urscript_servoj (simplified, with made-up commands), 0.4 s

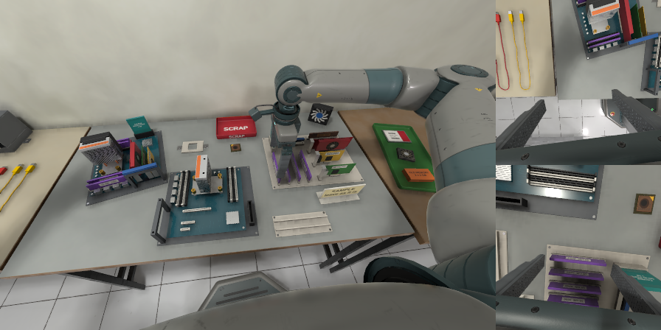R joints 87 44 -90 121 -93 90 -6, 511 -194 74, 0 0 -100, 99 -13 0, 128. L joints -2 116 15 113 -61 90 -151, 426 492 307, 0 0 -100, 3 -100 0, 128. Torso joints 621. Base. Head -12 52. Camera 128 -14 559, 60 -12 -79, -20 -98 0
right: servoj([1.5151, 0.7716, -1.5637, 2.1122, -1.6218, 1.5654, -0.0990])
right: rq_move(0)
left: servoj([-0.0417, 2.0322, 0.2567, 1.9777, -1.0704, 1.5653, -2.6394])
left: rq_move(0)
set_torso([0.621])
set_base([0.000, 0.000, 0.0000])
set_head([-0.2014, 0.9023])

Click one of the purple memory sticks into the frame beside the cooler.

right: servoj([1.4871, 0.7734, -1.5776, 2.1101, -1.6586, 1.5501, -0.1361])
